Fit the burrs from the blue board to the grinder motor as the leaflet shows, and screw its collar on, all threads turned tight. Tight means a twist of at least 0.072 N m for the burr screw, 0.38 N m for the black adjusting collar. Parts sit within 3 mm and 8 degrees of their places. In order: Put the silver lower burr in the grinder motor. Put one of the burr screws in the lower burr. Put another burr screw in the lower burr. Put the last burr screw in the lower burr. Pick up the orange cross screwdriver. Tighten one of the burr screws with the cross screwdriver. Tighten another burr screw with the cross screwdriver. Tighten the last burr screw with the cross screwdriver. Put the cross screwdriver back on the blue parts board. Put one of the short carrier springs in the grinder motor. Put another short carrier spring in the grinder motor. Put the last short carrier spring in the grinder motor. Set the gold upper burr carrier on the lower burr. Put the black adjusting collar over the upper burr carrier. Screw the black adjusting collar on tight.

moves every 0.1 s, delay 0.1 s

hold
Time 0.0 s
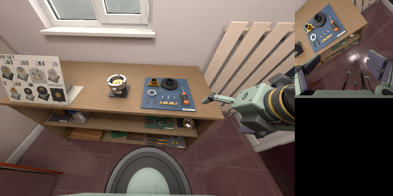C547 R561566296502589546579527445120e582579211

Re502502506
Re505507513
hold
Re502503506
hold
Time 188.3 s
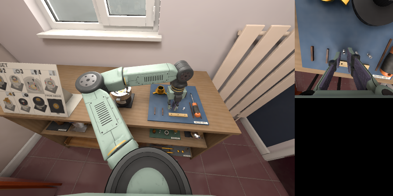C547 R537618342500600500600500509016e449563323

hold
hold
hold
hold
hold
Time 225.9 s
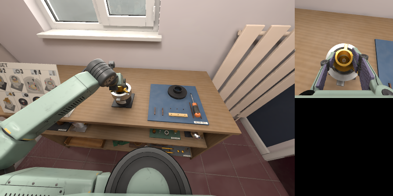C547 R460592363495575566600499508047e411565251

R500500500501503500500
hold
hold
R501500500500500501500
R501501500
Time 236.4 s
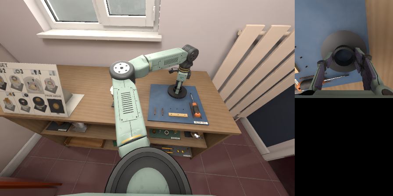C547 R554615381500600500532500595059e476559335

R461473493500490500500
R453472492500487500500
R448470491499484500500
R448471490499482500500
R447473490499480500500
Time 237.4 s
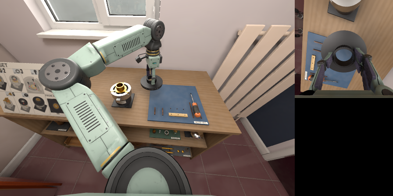C547 R504587372500600500474500597059e440544309

R444481490499481500500
R444483490499482501500
R444488490500484501500e482498470
R449495491500487500500e484503475
R459506493499491500500e487506480
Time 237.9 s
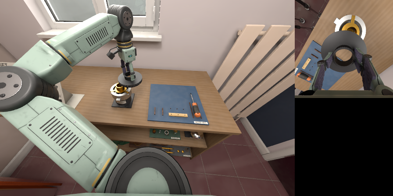C547 R473578366500600501442500582059e428540291

R471514495500494501500e490507486
R485516498500497501500
R495513499
R499507499
R500502500
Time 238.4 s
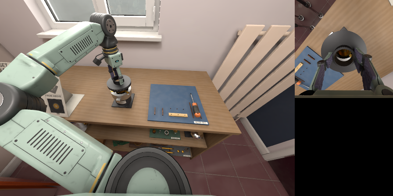C547 R460584364500600500434500575059e423543284

hold
hold
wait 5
R500503500
R500507500
R500509500
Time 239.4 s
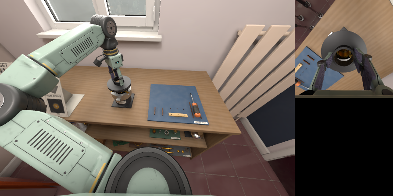C547 R460585364500600500434500575059e423544284

R500509499
R500508499
R499508500
R500508500
R500508500
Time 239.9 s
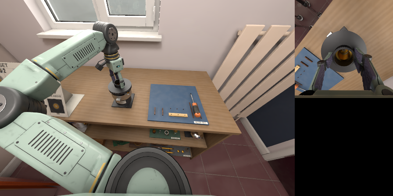C547 R460590364500600500434500575059e422546284

R500507500
R500506500
R500505500
R500504500
hold
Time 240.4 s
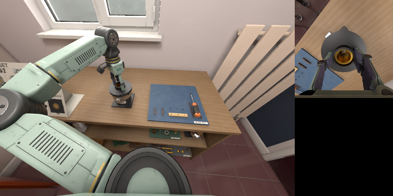C547 R460593364500600500434500575059e421548284

hold
R500501501500525500500
R500501501500549500500
R500501501500558500500
R501501501500559500500e499504501
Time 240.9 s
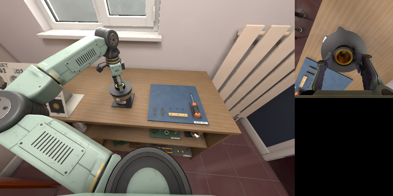C547 R459594364500600500464500593059e421550284

R501501500500559500500
R501501500500560500500e501497500
R501501500499558500500
R501501500499558500500e500501501
R501501500499558500500e501496499
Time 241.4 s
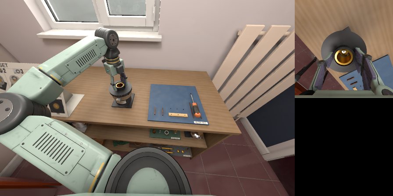C547 R460594364500600501567500574059e420552285

R500501499499559500500
R500501499500558500500e500502501
R500501499500559500500e500498499
R500501499500558500500
R500501499499559501500e501498501
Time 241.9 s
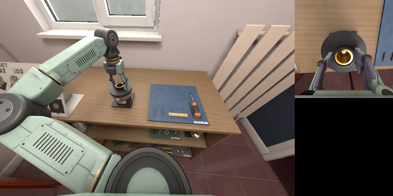C547 R460594364501600501597500475059e420551284

R500501499500557501500e501497500
R500501499500559500500e500500500
R499501499500559500500e500498499
R499501499500559500500
R499501499500558501500e500502501
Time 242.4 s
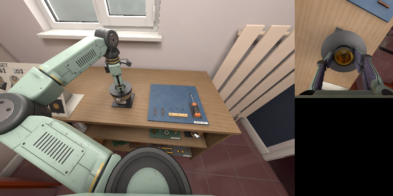C547 R460594364501600500520500402059e421551284

R499501500500559501500e501497499
R499501500500558500500
R499501500500557500500e500498499
R499501500500557500500e500497499
R499501500500559500500
